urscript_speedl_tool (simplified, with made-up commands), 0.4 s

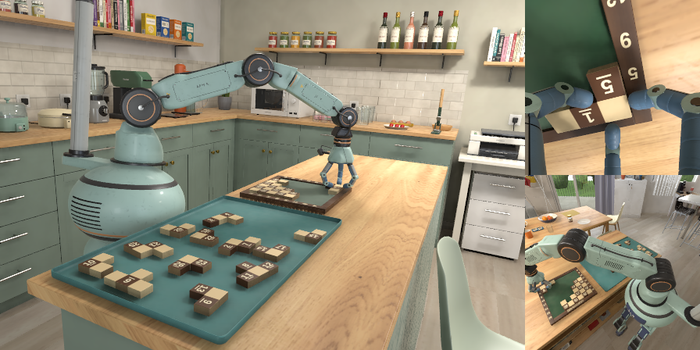R 293 369 1385, 1 100 -1, 96 -1 27, 42, tips 0 -31 133, 24 14 133, -24 14 132. Base. Camera 1245, 1 24 97, 100 -5 0

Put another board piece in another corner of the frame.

speedl(in_tool([0.000, 0.000, -0.005, 0.00, 0.00, 0.00]), a=5)
rq_move(172)
set_thumb([0.000, 0.005, -0.002])
set_index([0.001, 0.001, -0.003])
set_middle([0.000, 0.000, 0.000])
set_base([0.000, 0.000, 0.000])
